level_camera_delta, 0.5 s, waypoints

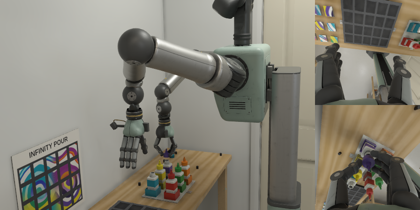R 17 603 1710, 1 100 -1, 99 -1 12, 27, tips 0 -21 144, 23 16 146, 0 24 147, -23 17 146. L -95 450 1244, 0 100 0, 37 0 93, 126, tips 0 76 145, 23 -74 147, 0 -74 147, -23 -74 147. Base. Camera 1575, -1 20 98, 100 4 0

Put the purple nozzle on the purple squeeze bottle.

R502518500500500500486t500506499i500501500m500489497r500500500 L500500500500500500500 B500500500
